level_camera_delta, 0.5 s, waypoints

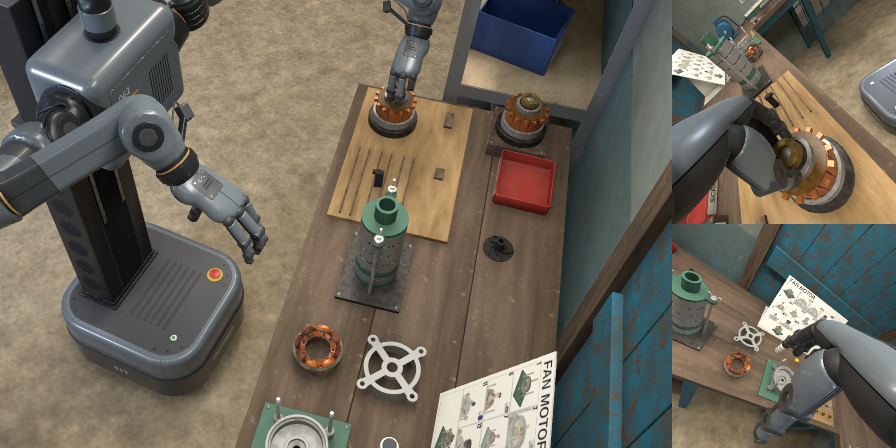R -125 959 700, 0 100 0, 91 0 -41, 96, tips 17 -13 122, 29 106 123, 6 107 125, -18 107 121. L 216 1224 1326, 0 100 1, 28 -1 96, 38, tips 17 -19 124, 26 -74 125, 6 -73 124, -14 -43 57. Base. Camera 2143, 4 80 60, 100 -5 0

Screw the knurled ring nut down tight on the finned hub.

R499500500500500500500 L499500502500395499509t500505500i500496500m500495501r500502509 B500500500
